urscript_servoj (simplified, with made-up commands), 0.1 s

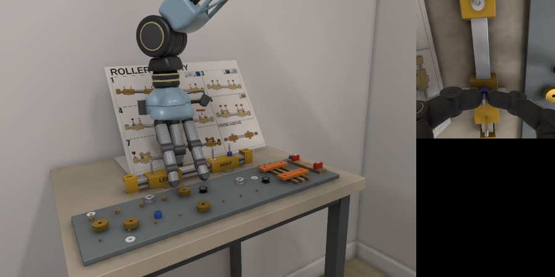R joints 37 66 22 66 -25 53 -135, 823 -370 44, 0 1 -100, -55 84 0, 5, tips 0 -17 159, 30 117 164, 0 12 161, -30 110 167. Torso joints 621. Camera 618 261 272, 18 -95 -26, -98 -17 -5
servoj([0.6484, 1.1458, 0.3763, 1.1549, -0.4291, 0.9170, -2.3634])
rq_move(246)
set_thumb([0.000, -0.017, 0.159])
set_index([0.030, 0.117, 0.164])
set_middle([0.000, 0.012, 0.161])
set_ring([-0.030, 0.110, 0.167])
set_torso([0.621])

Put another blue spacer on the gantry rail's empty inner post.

servoj([0.6475, 1.1516, 0.3748, 1.1530, -0.4305, 0.9117, -2.3626])
rq_move(255)
set_thumb([0.000, -0.015, 0.157])
set_index([0.030, 0.118, 0.163])
set_middle([0.000, 0.009, 0.159])
set_ring([-0.030, 0.111, 0.167])
